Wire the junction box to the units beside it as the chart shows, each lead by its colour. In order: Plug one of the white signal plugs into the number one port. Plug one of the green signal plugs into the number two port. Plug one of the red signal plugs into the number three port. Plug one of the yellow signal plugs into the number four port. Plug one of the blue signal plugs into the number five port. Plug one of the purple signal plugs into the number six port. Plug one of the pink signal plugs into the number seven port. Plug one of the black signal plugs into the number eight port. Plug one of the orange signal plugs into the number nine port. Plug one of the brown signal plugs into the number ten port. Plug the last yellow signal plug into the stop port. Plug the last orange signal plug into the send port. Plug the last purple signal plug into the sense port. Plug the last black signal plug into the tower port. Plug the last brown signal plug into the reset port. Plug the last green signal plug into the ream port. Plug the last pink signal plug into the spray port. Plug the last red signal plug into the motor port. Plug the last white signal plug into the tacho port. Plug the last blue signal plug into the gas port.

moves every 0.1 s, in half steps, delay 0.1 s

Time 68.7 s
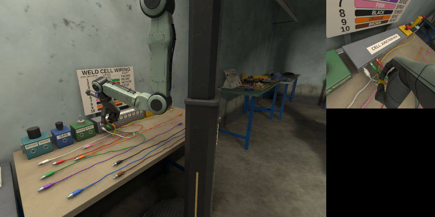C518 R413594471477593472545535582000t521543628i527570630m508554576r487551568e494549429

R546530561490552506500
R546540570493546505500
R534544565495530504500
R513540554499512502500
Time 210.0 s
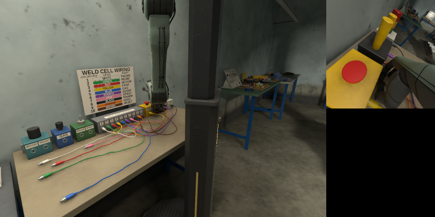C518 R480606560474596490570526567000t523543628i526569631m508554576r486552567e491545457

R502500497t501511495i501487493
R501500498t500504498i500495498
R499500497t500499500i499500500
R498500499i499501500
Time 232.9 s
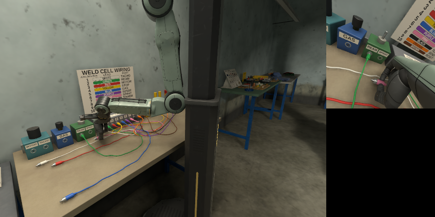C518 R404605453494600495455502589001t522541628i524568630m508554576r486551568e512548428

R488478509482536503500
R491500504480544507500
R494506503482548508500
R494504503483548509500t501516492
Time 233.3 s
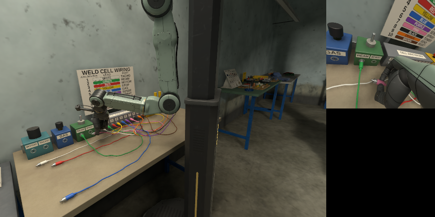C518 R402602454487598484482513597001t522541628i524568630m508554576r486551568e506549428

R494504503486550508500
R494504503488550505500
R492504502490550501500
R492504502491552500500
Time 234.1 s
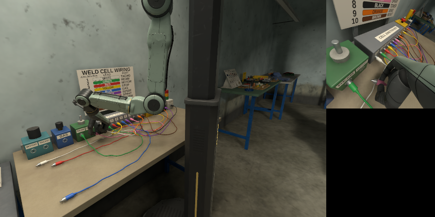C518 R398603456470595488556528578001t521542628i524568630m508554576r486551568e488549429

R488502505488552484500
R485506510490544485500
R478514518494524490500
R478518518496510495500
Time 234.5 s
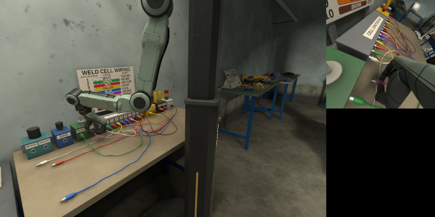C518 R395605457476597492582525552001t521542628i524568630m508554576r486551568e473546431

hold
hold
hold
R500500500
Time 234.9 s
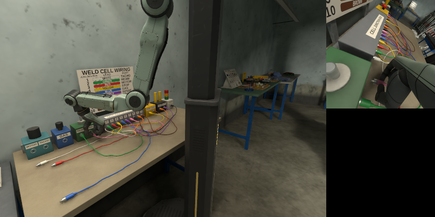C518 R393607459477597491583525549001t521542628i524568630m508554576r486551568e468545433

R499500502
R491500508494506503500
R484498516489512507500
R484498516492510507500
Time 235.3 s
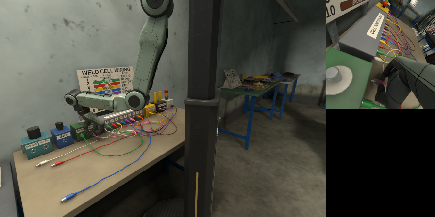C518 R391607460475596488584528546001t520542628i524568630m508554576r486551568e467545433

R488498514
R491500508
R493500505
R494500506t501516492i503483490
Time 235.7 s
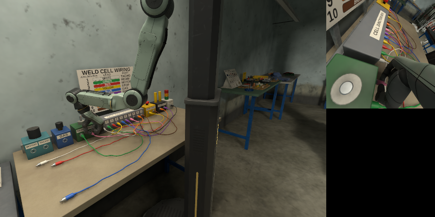C518 R389606463472595487585531543001t520542628i524568630m508554576r486551568e465544435

R494500506
R492498507500500500500
R490496506
R491498504
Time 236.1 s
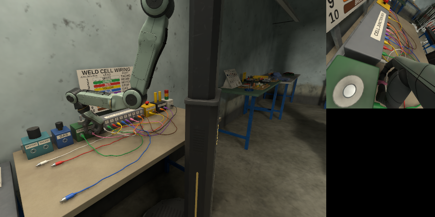C518 R389606464473595487585530542000t519543628i527568630m508554576r486551568e464544436

hold
hold
R486496508
R481496512t504514493
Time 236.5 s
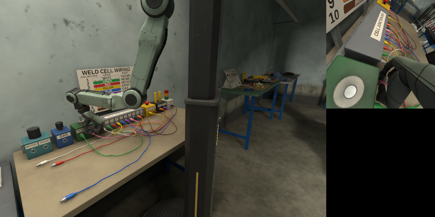C518 R388607464473595487585530542000t518543628i527568630m508554576r486551568e463544436

R481498512
R482498511
R481498510
hold
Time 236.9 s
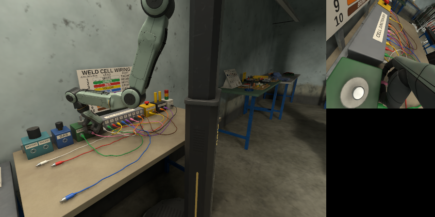C518 R387606465473595487585530542000t517544627i527568630m508554576r486551568e462543436

hold
hold
R492498502
R497498498
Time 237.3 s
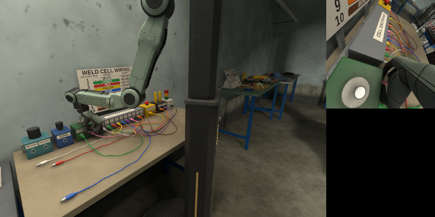C518 R387606465473595487585530542000t517544627i527568630m508554576r486551568e461543436

R499498495
R501498494t506514494
hold
hold
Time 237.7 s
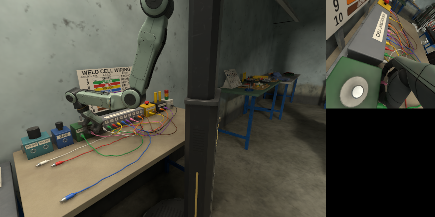C518 R387606465472595487585531542000t518543628i528568630m508554576r486551568e462543436

R499500497t504511495i500486493
R498500499t501504498i499496498
Rt499500500i499500500
R495498501t499499500i497501500
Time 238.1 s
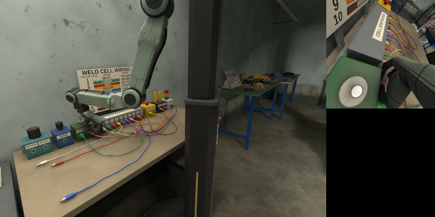C518 R387606465472595487585531542000t519542628i529568631m508554576r486551568e462543436

Ri500500499
R498496499502500501500t501499499i500500499
R503476495515500506500t501497499i500502499
R504454489527496513500t502493500i499507499m500499504r500499503
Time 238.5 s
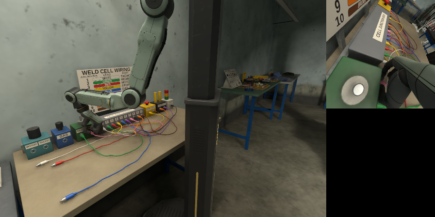C518 R387605465471595489585531543002t518541628i528571631m508554576r486551568e462543436

R501450470531480515500t502494501i496508499m500498508r500497507
R498460455529464510500t503496501i497506500m500498509r500497508
R494476453517452503500i497502500m499499508r500499507
R490490457507446495500m499500505r500500505
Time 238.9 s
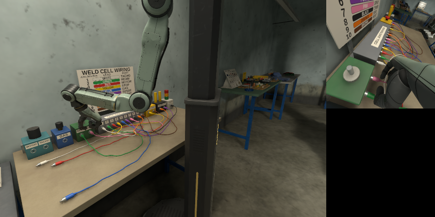C518 R386595458464593502572527564012t521535628i525579630m508552585r487548575e472546430

R488498461507444492500i499499500m500501503
R487500458506444494500m500500502r500500502
R486500455506444494500
R483502453507444492500m500500501
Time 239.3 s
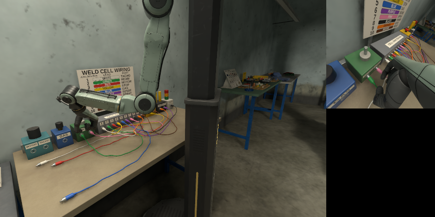C518 R384595448470595492539520590012t522534629i524578630m508552589r487548579e477547428

R480504450508444493500
R480504447509446496500
R479504444509446496500
R479504440511446497500
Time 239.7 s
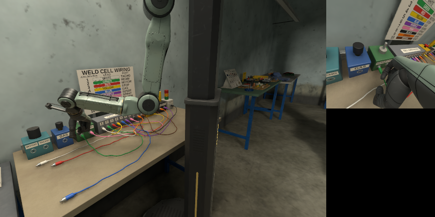C518 R380596437480597488499512599012t522534629i524578630m508552590r487549579e480548426

R479506433512446500500
R480508426511446501500
R488514415509450500500
R500520410510458499500
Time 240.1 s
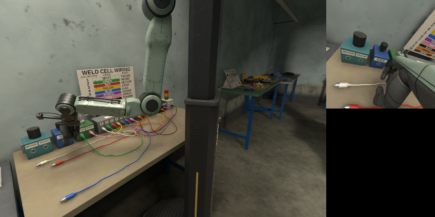C518 R376597421486599490459503591012t522534629i524578630m508552590r487549579e483548425

R509530432507476499500
R517536459
R513524482498500499500
R505508496
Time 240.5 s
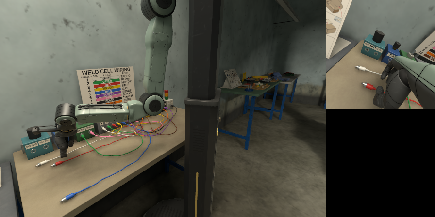C518 R378604408488599493445499584012t522534629i524578630m508552590r487549579e484548424

hold
hold
R488510493
R477520484
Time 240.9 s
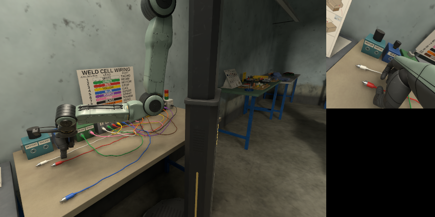C518 R378604408488599493445500584012t522534629i524578630m508552590r487549579e484548424

R478530485
R484538491
R493540496
R498532499
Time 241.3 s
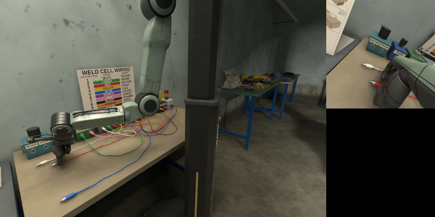C518 R374612405489599493445500584012t522534629i524578630m508552590r487549579e479548421

R502520501
hold
hold
Rt500503501i500497501
Rt500504501i500496501
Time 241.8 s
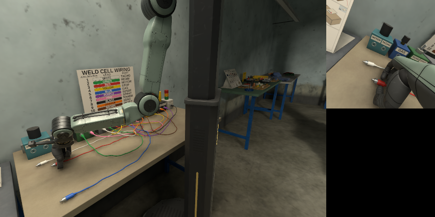C518 R374615405488599492445500584011t522535628i524578630m508552590r487549579e479547421

Ri500495500
Rt500503500i500495500
Ri500495500
Ri500495500
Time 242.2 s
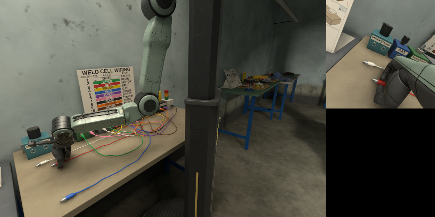C518 R374615405488599492445500584005t522538628i524573630m508552590r487549579e479547421

Rt500499500i500495500
Rt501503498i501496498m500500499r500500499
Rt501510496i502491495m500500496r500500496
R503504499t502515493i503487492
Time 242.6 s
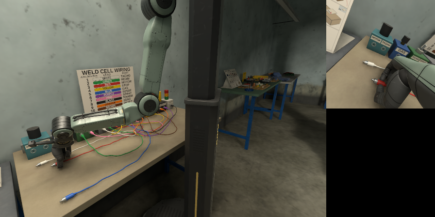C518 R374615405488599492445500584003t522539628i524569630m508552589r487549579e479547421

Ri502488493m500500496r500500496
Rt502515493i502486493m500500496r500500497
Rt502515494m500500496r500500497
Rm500500496r500501497
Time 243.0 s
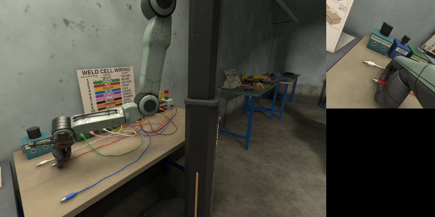C518 R374615405488599492445500584000t522541627i525568629m508552584r487549574e479547421

Rm500500496r500501497
R497490494
R490466485m500500497r500501497
R474444460
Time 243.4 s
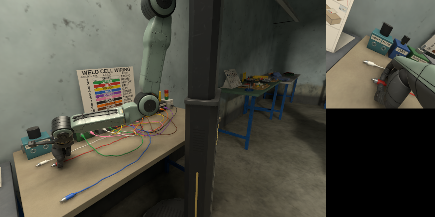C518 R374614404489599493445500584000t522541628i525568630m508553579r487550571e479547421

R457434430t502515493m500501498r500501498
R444436408
R441446397
R445456399497506498500
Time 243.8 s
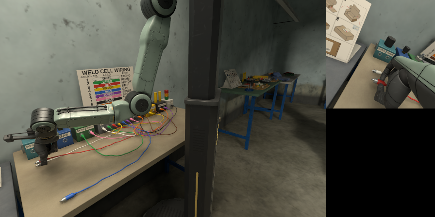C518 R366601391488599493446500584000t522541628i525568630m508553577r486551568e468544413

R450464410493516496500
R457472422492526493500
R467482437491534492500
R473488450488538493500
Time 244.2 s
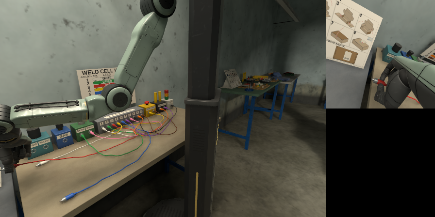C518 R355593370490599491456504590000t522541628i525568630m508554576r486551568e450533398

R478498469485544494500
R484512496483548493500
R492520526481552494500
R502522549480554495500
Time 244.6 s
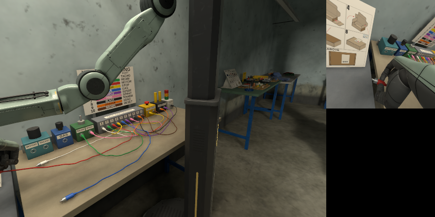C518 R350594363490598482494517598000t522541628i525568630m508554576r486551568e432517389

R509522561480554498500
R510518563481552501500
R507518564480552503500
R506518563481554505500
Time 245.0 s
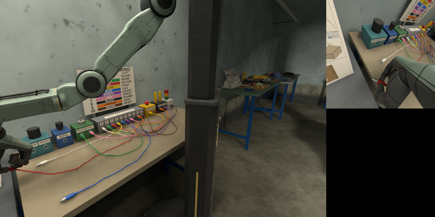C518 R351598375483595474529530591000t522541628i525568630m508554576r486551568e432520397

R501518563483554506500
R498516564483554506500
R492516574486548508500
R483520591489538507500
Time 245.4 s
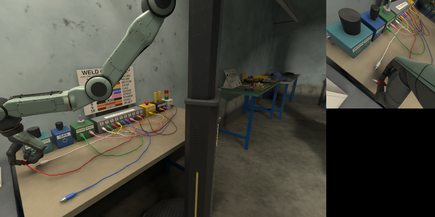C518 R350602388467590472561543566000t522541628i525568630m508554576r486551568e434526408

R473520588493524505500
R468518569
R475512541
R488504516502500501500
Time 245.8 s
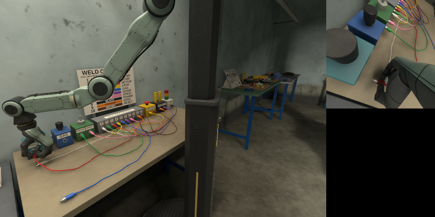C518 R344606407458587474571550550000t522541628i525568630m508554576r486551568e432526417

hold
hold
hold
hold
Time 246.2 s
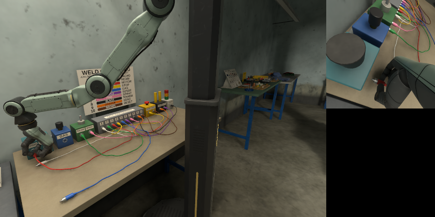C518 R343607409458587474571550550000t522541628i525568630m508554576r486551568e431525418

R490498506499506497500
R484498512498510496500
R483496513
R489498512498502499500
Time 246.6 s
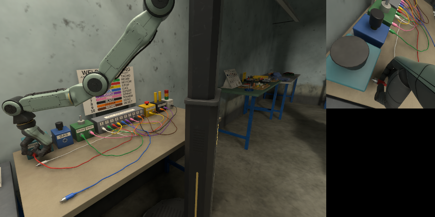C518 R341606410458587475573549547000t522541628i525568630m508554576r486551568e427522418

R490498510
R490500510
R490498510
R489498512
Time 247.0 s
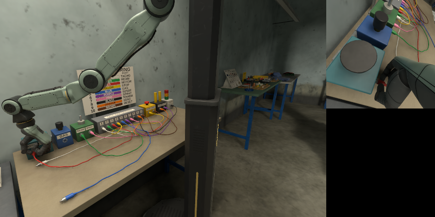C518 R338606412458587475574549546000t521542628i525569630m508554576r486551568e424519419

R485498514
R483498513
R482496515
R485498514t506514493m500501499r500501499
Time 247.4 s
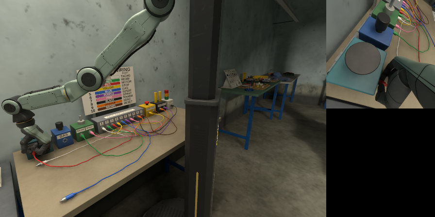C518 R337606413458587475574549546000t520542628i525569630m508554576r486551568e422517420

hold
Rt505513494i503485492
hold
hold
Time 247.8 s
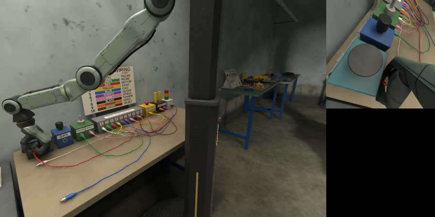C518 R337606414458587475574549546000t519542627i524569630m508554576r486552567e421516420

R492496502
R499496497
R501498494
R502498492
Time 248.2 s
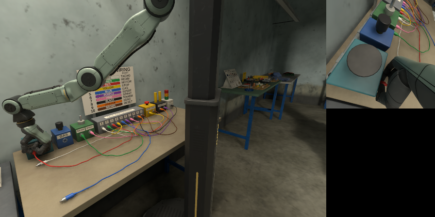C518 R337606414458587475574549546000t519542627i525569630m508555576r486552567e423518420

R503498495
hold
R502500497
hold
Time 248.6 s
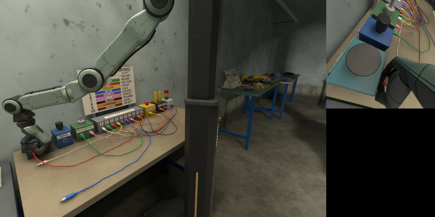C518 R337606414458587475574549546001t521542628i525568630m508555576r486552567e423518420

Ri503486492
R501500498t501507497i501493497
Rt499500500i499500500
R497498501t499499500i496500500
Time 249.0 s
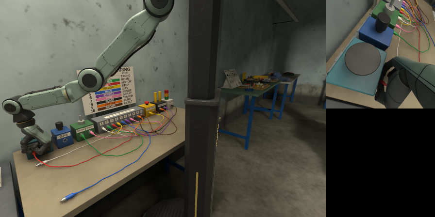C518 R338607413458587475574549546001t522542628i529568630m508555576r486552567e423518420

R497500501t500499500i499500500
Ri499500499
Rt500499499i499501499
R507492499503498502500t500494500i499505499m500500501r500499501
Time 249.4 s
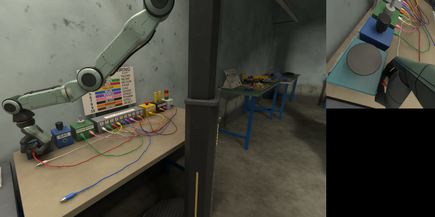C518 R337606413458587475574549546004t521540628i524571631m508555576r486552567e423518420

R520480502508496502500t501491502i499509499m500499506r500498506
R529474502511494504500t501495501i499508500m500498509r500497508
R530478501515478502500t501500500i499503500m500498509r500497508
R528488500517458498500m500500507r500499506
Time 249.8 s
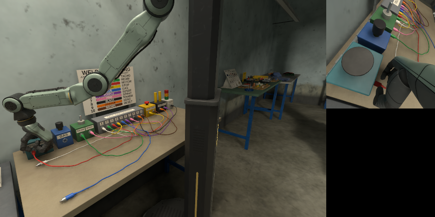C518 R340603414457587478572548551014t521533629i523579630m508553581r487549572e430524419

R523496497518448497500m500500505r500500504
R520500497518446497500
R518500497518448497500r500500502
R520500497515448497500r500500501
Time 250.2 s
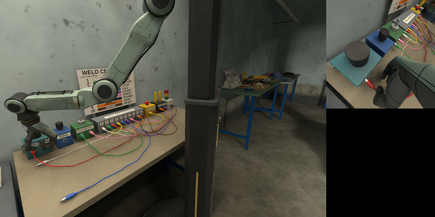C518 R346601413467591476548539579012t522535628i523579630m508552589r487548579e438530417

R518502497515448497500
R518504497517448498500
R518504497516448500500
R518504497515448502500
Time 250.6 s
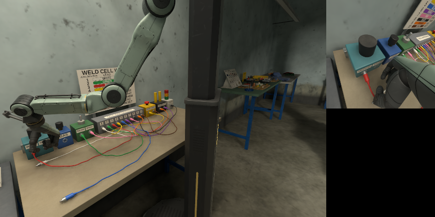C518 R351601413479595476513527596011t522535628i523579630m508552589r487548580e446536416

R518504497514448503500
R519506499514448503500
R518508501514448503500
R518506501515448506500
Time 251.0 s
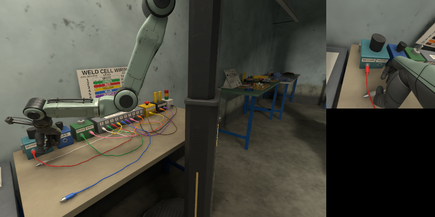C518 R356603412487597481468514594012t522535628i523579630m508552589r487548580e461543419

R519504504514450508500
R519502506512450507500
R521504507511460504500
R523510508511474501500
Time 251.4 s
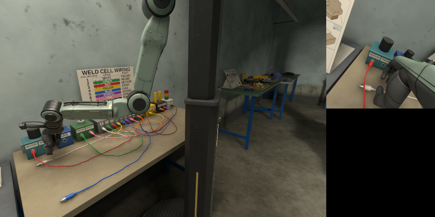C518 R360603414489599487435503576012t522535628i523579630m508552589r487548580e473546423

R516510504504488500500
R506504501500496500500
hold
hold
